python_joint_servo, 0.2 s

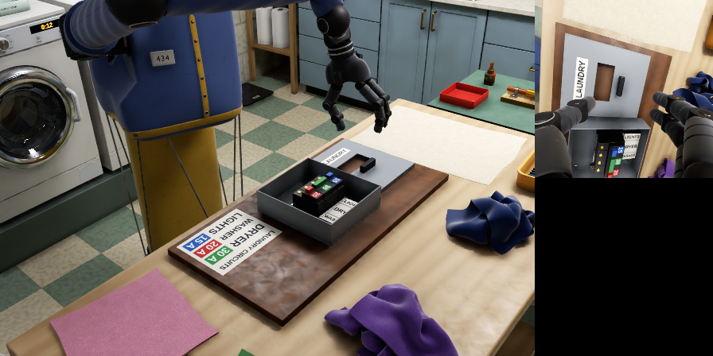R joints 112 -2 -92 101 -75 7 164, 627 317 164, 20 19 -96, 82 50 27, 90, tips 0 -57 176, 15 56 178, -15 55 178. Torso joints 592. Base. Camera 1712 -386 808, -79 32 -53, 41 91 -5
arm.servo_j([1.958, -0.038, -1.612, 1.764, -1.302, 0.122, 2.870])
arm.gripper.move(0.090)
arm.move_thumb(0.000, -0.057, 0.176)
arm.move_index(0.015, 0.056, 0.178)
arm.move_middle(-0.015, 0.055, 0.178)
torso.move(0.592)
base.move(0.000, 0.000, 0.000)

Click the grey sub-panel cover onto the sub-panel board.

arm.servo_j([1.970, -0.043, -1.630, 1.767, -1.270, 0.131, 3.010])
arm.move_index(0.015, 0.055, 0.178)
